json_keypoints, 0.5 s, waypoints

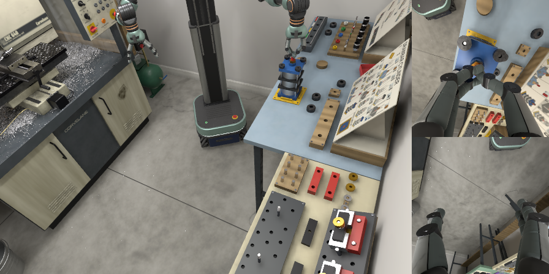R 433 -363 1098, 12 2 -99, 0 100 2, 126, tips 0 -75 146, 12 74 147, -12 74 147. L 644 373 1083, 3 2 -100, 33 94 2, 0, tips 0 1 142, 12 -2 144, -12 -2 144. Base. Camera 1772 -62 1866, -67 -4 -74, 11 98 -15
{"right": {"points": [418.2, -365.9, 1217.6, 432.9, -436.0, 1096.7, 432.5, -289.9, 1100.3], "thumb": [0.0, -74.9, 145.6], "index": [11.5, 73.6, 146.7], "middle": [-11.5, 73.6, 146.7]}, "left": {"points": [640.3, 371.4, 1203.4, 647.0, 382.8, 1083.7, 640.3, 363.9, 1083.2], "thumb": [0.0, 0.7, 142.3], "index": [11.5, -1.7, 144.2], "middle": [-11.5, -1.5, 144.1]}, "base": [0.0, 0.0, 0.000]}

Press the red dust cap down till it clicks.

{"right": {"points": [424.6, -363.4, 1216.2, 438.7, -433.7, 1095.4, 438.4, -287.7, 1098.7]}, "left": {"points": [642.1, 368.1, 1214.0, 645.5, 377.7, 1094.0, 638.7, 358.9, 1094.0], "thumb": [0.0, -22.5, 127.1], "index": [11.5, 15.7, 134.4], "middle": [-11.5, 15.8, 134.1]}, "base": [0.2, -0.2, -0.001]}
